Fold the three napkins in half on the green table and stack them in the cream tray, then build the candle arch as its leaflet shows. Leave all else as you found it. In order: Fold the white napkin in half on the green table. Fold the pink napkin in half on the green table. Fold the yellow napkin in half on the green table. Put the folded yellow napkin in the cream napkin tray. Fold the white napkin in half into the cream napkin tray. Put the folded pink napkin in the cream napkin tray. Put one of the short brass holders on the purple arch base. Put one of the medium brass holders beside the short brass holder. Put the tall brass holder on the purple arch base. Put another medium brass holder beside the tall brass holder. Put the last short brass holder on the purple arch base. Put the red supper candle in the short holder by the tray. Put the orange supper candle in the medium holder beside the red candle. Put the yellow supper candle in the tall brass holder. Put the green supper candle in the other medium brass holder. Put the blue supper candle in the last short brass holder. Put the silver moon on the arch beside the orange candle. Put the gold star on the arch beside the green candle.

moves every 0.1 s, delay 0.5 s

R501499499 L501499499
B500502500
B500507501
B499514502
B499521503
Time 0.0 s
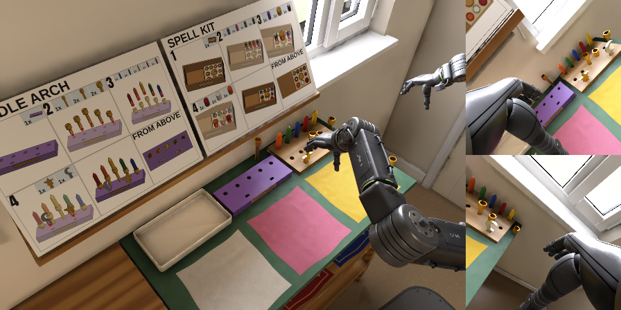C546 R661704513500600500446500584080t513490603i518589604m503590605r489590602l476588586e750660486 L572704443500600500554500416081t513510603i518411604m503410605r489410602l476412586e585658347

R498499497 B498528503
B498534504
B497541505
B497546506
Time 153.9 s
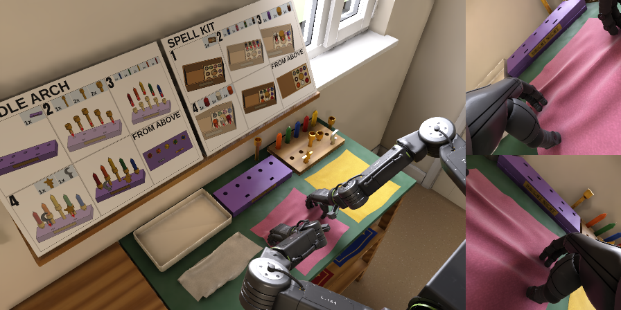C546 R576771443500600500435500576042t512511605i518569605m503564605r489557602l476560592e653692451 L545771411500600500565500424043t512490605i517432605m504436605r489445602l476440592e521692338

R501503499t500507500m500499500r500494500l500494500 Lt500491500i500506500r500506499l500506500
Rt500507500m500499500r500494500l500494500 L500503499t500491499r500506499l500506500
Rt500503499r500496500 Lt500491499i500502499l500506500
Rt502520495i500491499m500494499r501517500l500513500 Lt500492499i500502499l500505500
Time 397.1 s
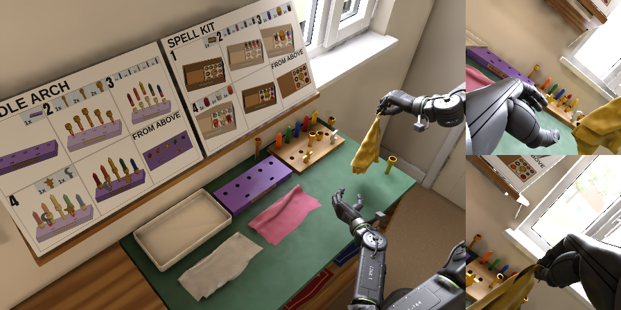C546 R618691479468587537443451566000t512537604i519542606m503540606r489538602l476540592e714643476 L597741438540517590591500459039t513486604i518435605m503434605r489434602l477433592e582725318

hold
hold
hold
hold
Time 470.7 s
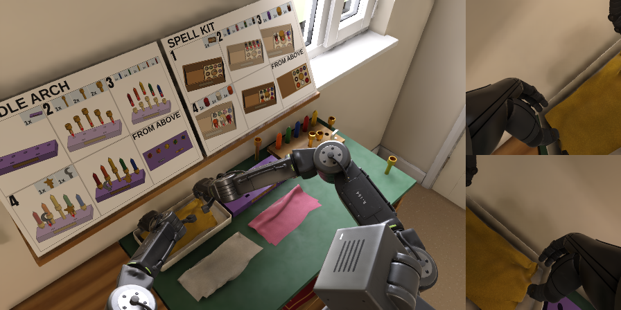C546 R481750438492599509436487575039t512514604i518565605m503566605r489566602l476568592e571682418 L447750409491599510565513425037t512485604i517435605m503435605r489435602l477433592e455682316

hold
hold
R500501500498500497500t500498500i500501500m500501500r500501500l500501500 L500503500l500501499
R498503502495500495500t500497500i500503500m500502500r500503500l500502500 L498506501l500500499
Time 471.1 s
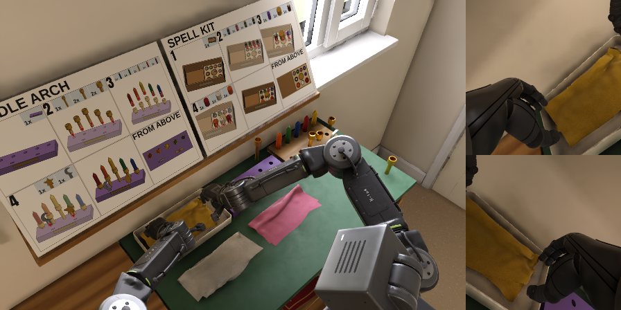C546 R486749432491599511436486575041t512513604i518566605m503567605r489567602l476569592e576680419 L453748403491599511565514425041t512487604i517434605m503433605r489433602l477431592e453679312

R497504503493500493500m500503500l500503500 L497509502
R496504504492500493500t500498500 L497510502t500501500l500499500
R496504503491499493500t500497500i500503500m500503500r500503500l501502500 L497511503
R496505504490500492500i500502500r500502500 L497511503i500499500m500499500
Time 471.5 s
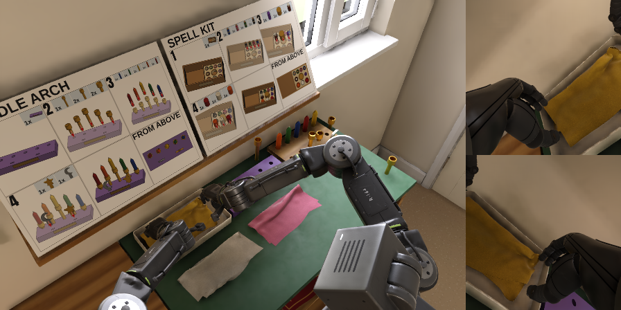C546 R487749431491599510436486575041t512512604i518566605m503567605r489567602l476569592e576680419 L453748402491599510565514425041t512487604i517433605m503433605r489433602l477431592e453679312

R496505504490500492500t501496500i500504500m500504500r500504500l500503500 L496512503
R496507505490500491500t501498500i500502500m500502500r500502500l500502500 L496512503r500499500l500499500
R496506505490500491500t500496500i500504500m500504500r500504500l500503499 L496513503
R495507505489500491500t500498500i500502500m500502500r500502500 L497514503t500501500i500499500m500499500
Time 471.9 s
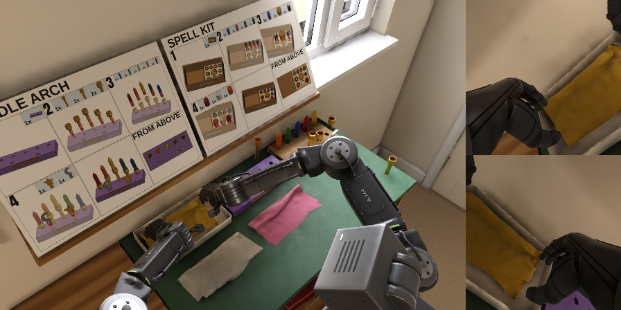C546 R486750432498600504435496576046t512510604i518569605m503569605r489570602l476572592e574680419 L452751403491599510565513425042t512488604i517433605m503433605r489433602l477431591e453681313

R496507505489500490500t500495500i500504500m500504500r500504500l500504499 L497514503
R496507504489500490500t500498500i500502500m500502500r500501500l500503499 L498514503
R496507504490500491500t500495500i500504500m500504500r500504500l500505498 L497513502500500501500e503508507
R496508503490500492500t500498500i500502500m500502500r500502500l500502499 L498513502e503507506
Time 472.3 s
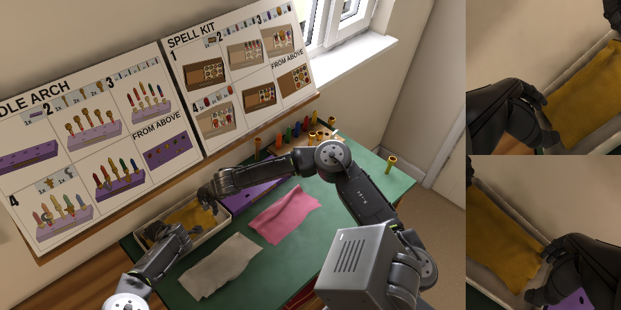C546 R484753434509599490435513575054t513506604i518573605m503573605r489573602l477575592e568684417 L450756405491599510565513425043t512488604i517433605m503433605r489433602l477431592e454685315

R497511503492500493500t500496500i500503500m500503500r500504500l500503499 L499512501e503508507
R498514502494500495500t500498500 L500512500e502510506
R500519500m500502500 L500511499e501509503
R501520499 L500510499e501509503
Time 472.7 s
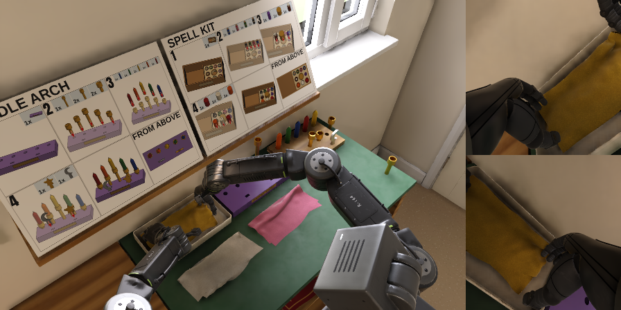C546 R483755435519596479438528573061t513502604i518576605m503576605r489577602l477578591e563688415 L449760406491599510565513425045t512489604i518432605m503432605r489432602l476430592e454688316

R502515500500500500500 Le501507503
hold
R501502499 L501500500
hold
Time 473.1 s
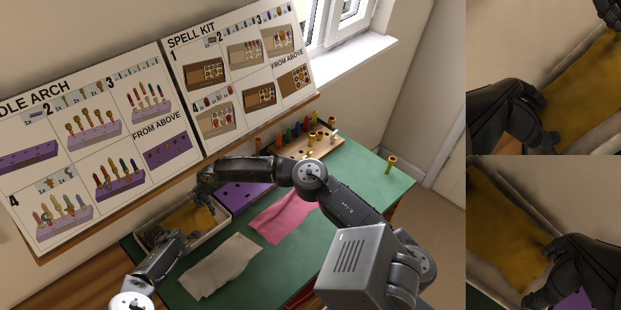C546 R482759436527591469441542569069t513498604i518580605m503580605r489581602l477581589e555695410 L448765407491599510564514425045t512489604i518432605m503432605r489432602l476430592e455690318

hold
L501499499
hold
hold
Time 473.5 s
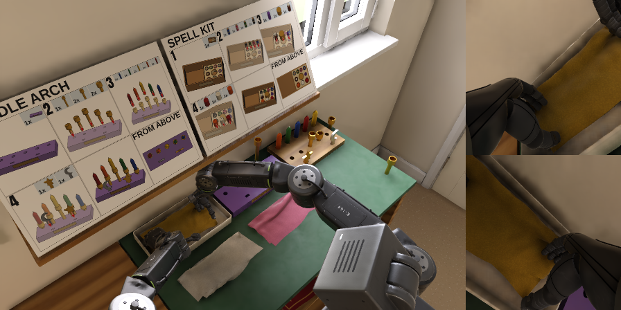C546 R482764437528591468441542569069t512498604i518580605m503581605r489581602l477581589e554698410 L448767407490599510564514425045t512489604i518432605m503432605r489432602l476430592e455692318

hold
R502499499
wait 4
R502500498 L501500499
L501501499
R502501498
L501501500
R502501498
hold
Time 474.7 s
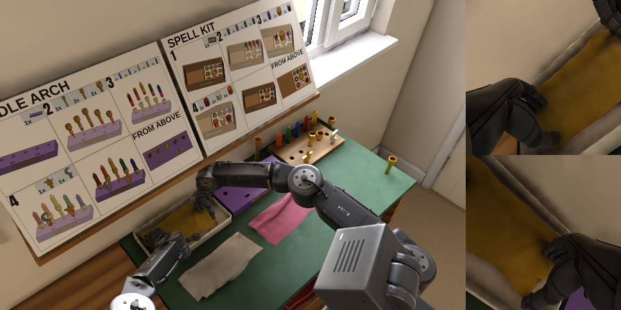C546 R482764436528591468441542569069t512498604i518580605m503581605r489581602l477581589e554698410 L448767407490599510564514425045t512489604i518432605m503432605r489432602l476430592e455692318

R502501498 L501500499
R503501498 L500500500
R504501496 L498501501
R505501494 L497501502
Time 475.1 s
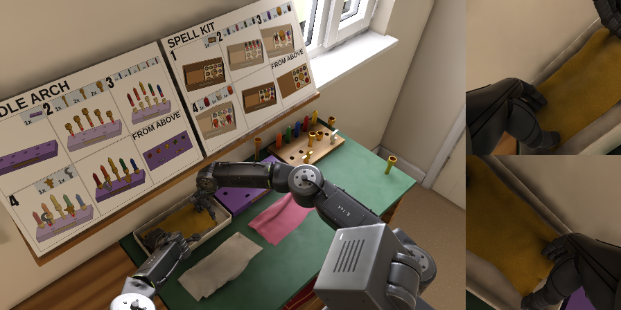C546 R482764436528591468441542569069t512498604i518580605m503581605r489581602l477581589e554698410 L448768407490599510564514425045t512489604i518432605m503432605r489432602l476430592e455692318

R506501492 L497501502
R506501492 L497500503
R506501492 L497500503
R506501493 L497501503
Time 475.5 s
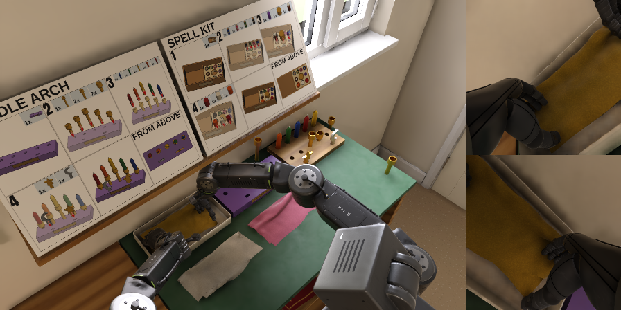C546 R483765436528591468441542569069t512498604i518580605m503581605r489581602l477581589e555698410 L448768407490599510564514425045t512489604i518432605m503432605r489432602l476430592e455693318

R505499493i500501500 L496501503
R505499493 L496501503t501500500
R505498493i499501500 L497501503t501500500
R505498493 L497500503
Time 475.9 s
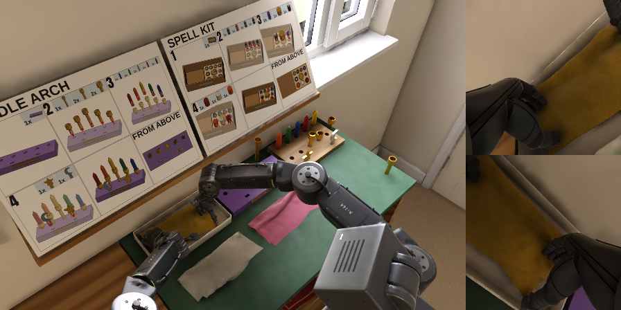C546 R484765434527591468441542569069t512498604i518580605m503580605r489581602l477581589e557697412 L447769408491599510564514425045t512489604i518432605m503432605r489432602l476430592e455693319

R505499493 L497500503
R505499493i500499500 L497500503
R505500493 L496500503
R505500493 L496500503
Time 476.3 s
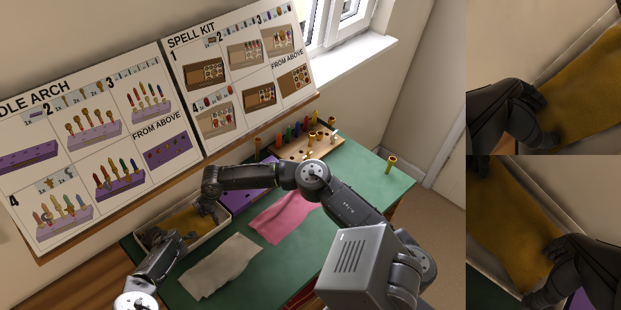C546 R485765431527591469441542569070t512498604i518581605m503580605r489581602l477581589e559696413 L445769409491599510565514425045t512490604i518432605m503432605r489432602l476430592e456694320

R506501492 L497500502
R506501492 L497500502t500499501
R506501492 L497500503
R505501493 L497500503
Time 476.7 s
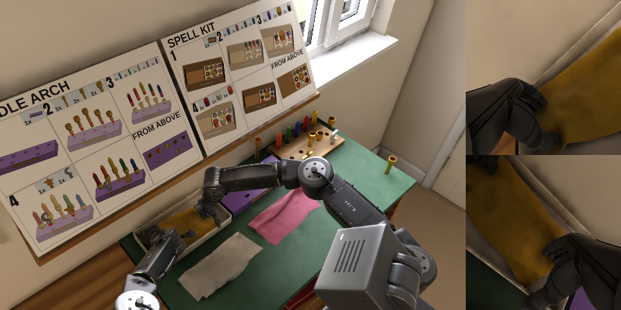C546 R487765429528591468441542569070t512498604i517581605m503581605r489581602l477581589e561695414 L444769410491599510565514425046t513490604i518432605m503432605r489432602l476430592e456694320

R504500494i501500500 L496500503
R504499494 L496500503
R504499493 L496500503
R505498493 L497500503
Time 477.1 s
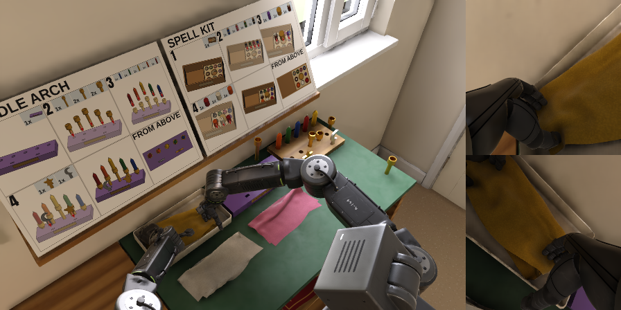C546 R488765427527591469441542569070t512498604i517581605m503580605r489581602l477581589e563694416 L443769411491599510565514425046t513490605i518432605m503432605r489432602l477430592e456695321

R505498493 L497500503t500499499l500499500
R504498494 L497500502
hold
hold
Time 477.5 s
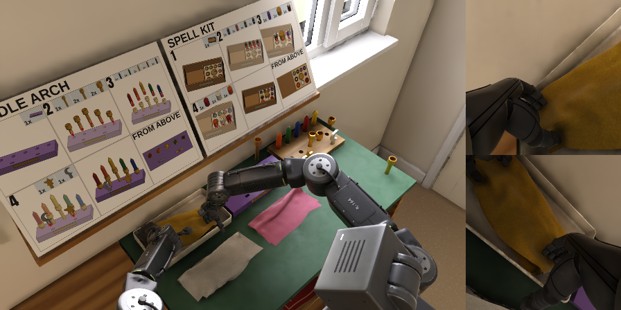C546 R489765425527591468441542569070t512498604i518581605m503580605r489581602l477581589e564693416 L441769412491599510564514425045t513490605i518432605m503432605r489432602l477430591e457695322

hold
hold
R501492500 L501494499t500501500
R501485500501500501500t500501500i499499500m500499500r500499500l500499500 L501488499501500500500l499499501
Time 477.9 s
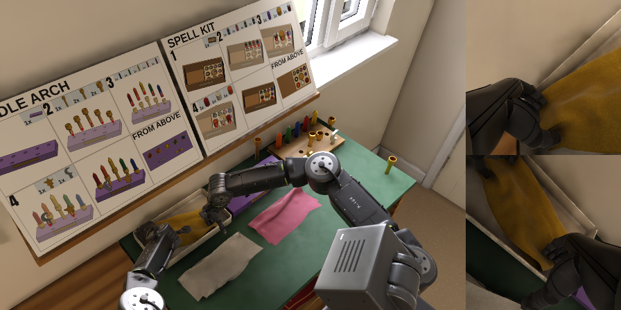C546 R491765423528591468441542569070t512498604i518581605m503581605r489581602l477581589e565692417 L440769414491599510564514425045t513489604i518432605m503432605r489432602l477430592e457696323

R500481501504500503500 L503484497
R500481501506500505500t500502500i500498500m500498500r500498500l500499501 L506483494l499501500
R499483502508500507500t500506500i500496500r500493500l500497501 L508483492l500500499
R499485504509500508500t500503500i500497500m500498500r500498500l499500500 L509482491l500500499
R499486505510500509500t500506500i500496500m500498500r500499500 L511482490500500499500
R499487505510500509500t500501500i500498500m500497500r501500500l499500500 L513482489l500501500
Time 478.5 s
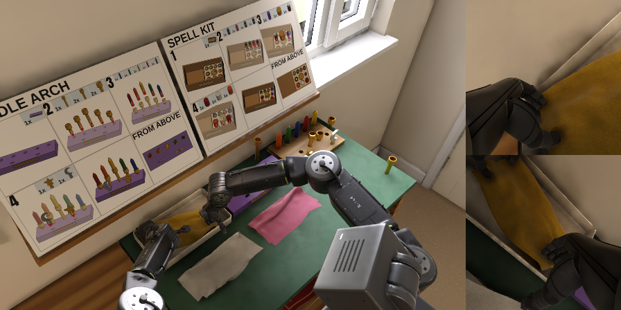C546 R491763423527591468441542569069t513498604i518580605m503580605r489581602l477581589e566691417 L440767414490599510564514425045t513489604i518432605m503432605r489432602l477429592e457695322

R499487505510500509500i500499500r500499500l500499500 L514483487e497485492
R499487505510500509500t500499500i500499500m500497500r500498500l500498501e507490501 L514484487e497487492
R498488505510500508500t500501500l501498501e506490500 L513485488e498487493
R499489505509500508500i500498500m500498500r500498500 L512485489
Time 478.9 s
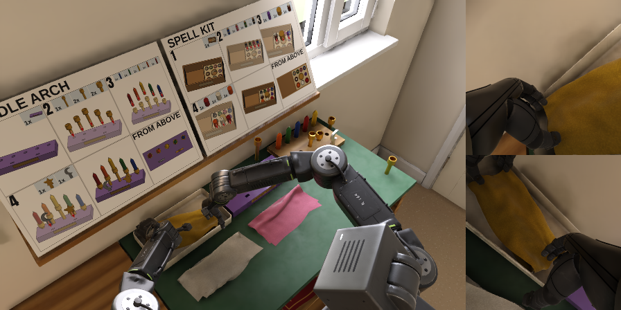C546 R490757425520595477438530572062t513503604i518577605m503578605r489576602l477577591e570686418 L442761411490599511564515425045t513490604i518432605m503432605r489432602l477429591e455690319

R499490504508500507500t500505500i500497500 L511486490
R499491504507500507500t500501500i500499500 L510488490
R500493502505500505500 L507492493
R500496501 L504495496
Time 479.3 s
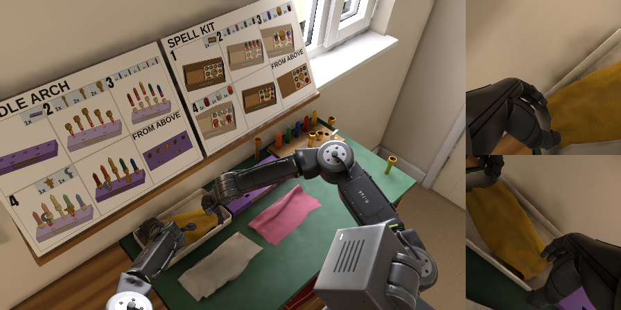C546 R489754427511599487436517575058t513504604i518575605m503575605r489576602l476577591e573684419 L446756408491599511565514425045t513490604i518432605m503432605r489432602l477430591e454687316

hold
hold
hold
hold
